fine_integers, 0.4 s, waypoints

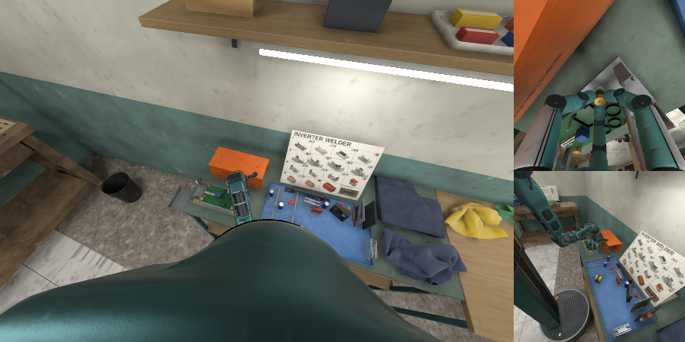R 457 184 39, -7 8 -99, -99 -16 5, 16, tips 0 -15 151, 14 8 152, -14 8 152. Base. Camera 99 14 859, 53 10 -84, 19 -98 0
45681,18426,3886,-23717,20294,1587,1567,0,-1549,15141,1427,824,15157,-1424,822,15226,0,0,0

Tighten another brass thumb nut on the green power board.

45613,18345,3856,-19980,23668,1420,0,0,-822,14802,319,162,14618,-81,97,14499,-1,0,-1
